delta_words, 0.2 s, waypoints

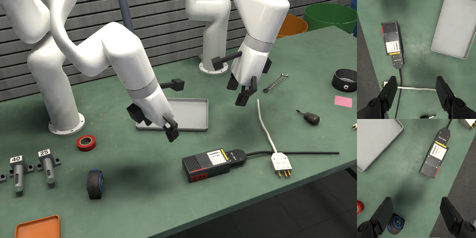R -63 589 665, 23 96 14, 67 -5 -74, 89. L 157 575 799, -28 96 -7, -17 2 98, 75. Camera 774, -2 64 77, 100 3 0

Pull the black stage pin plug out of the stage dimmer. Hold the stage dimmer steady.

R right 19 down 22 near 2 tipaway 3 cw 8 tipright 4 L right 11 down 33 near 29 tipnear 1 ccw 2 tipleft 5
